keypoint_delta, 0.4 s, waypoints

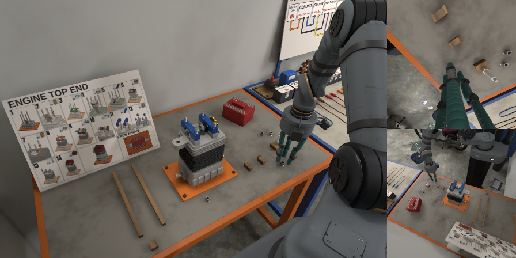R 338 650 616, 0 100 0, -65 0 76, 28. Base. Camera 684, 1 65 76, 100 -2 0

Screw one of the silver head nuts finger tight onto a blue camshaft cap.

R499518500502500498502501498 B500500500
